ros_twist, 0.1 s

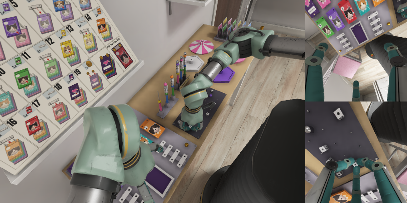R 438 -40 15, 0 0 -100, -45 89 0, 9, tips 0 -13 147, 8 5 146, -12 8 147. L 420 270 257, 0 0 -100, 0 -100 0, 142, tips 0 82 147, 71 -41 147, -71 -41 147. Camera 282 303 699, 45 -42 -79, -79 -59 -14

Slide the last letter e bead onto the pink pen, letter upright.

right_twist: {linear: {x: -0.005, y: 0.002, z: 0.097}, angular: {x: 0.00, y: 0.00, z: 0.00}}
right_gripper: {position: 0.000}
right_thumb: {thumb_x: 0.000, thumb_y: 0.000, thumb_z: 0.000}
right_index: {index_x: 0.000, index_y: 0.000, index_z: 0.000}
right_middle: {middle_x: 0.000, middle_y: 0.000, middle_z: 0.000}
left_twist: {linear: {x: 0.000, y: 0.000, z: 0.000}, angular: {x: 0.00, y: 0.00, z: 0.00}}
left_gripper: {position: 0.142}
left_thumb: {thumb_x: 0.000, thumb_y: 0.000, thumb_z: 0.000}
left_index: {index_x: 0.000, index_y: 0.000, index_z: 0.000}
left_middle: {middle_x: 0.000, middle_y: 0.000, middle_z: 0.000}
